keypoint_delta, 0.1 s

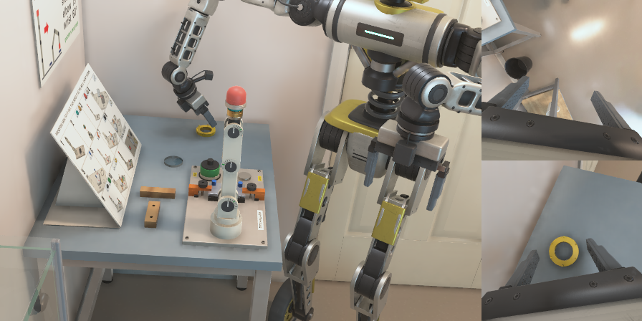R -49 877 1726, 46 83 31, 56 0 -83, 84. L 336 583 905, 0 100 0, 84 0 -55, 110. Base. Camera 936, 4 51 86, 100 -8 0

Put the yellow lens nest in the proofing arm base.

R501502500499500500499500500 L500500500 B500500500
